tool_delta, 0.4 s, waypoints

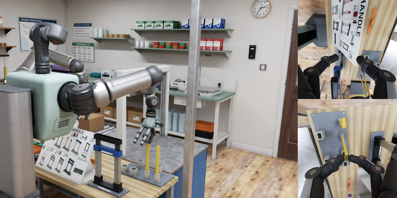R 9 575 1592, -8 99 -11, -56 -13 -82, 7, tips 0 -16 143, 23 97 134, 0 9 142, -23 100 131. L -378 460 1649, 0 100 0, 56 0 83, 37, tips 0 29 144, 23 -103 129, 0 -26 146, -23 -102 129. Base. Camera 814, 0 20 98, 100 -2 0

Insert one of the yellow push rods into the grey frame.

R500500509501500499516t500494502i500505495m500510504r500503498 L501500500501500500501t500500500i500500501r500500500 B500500500
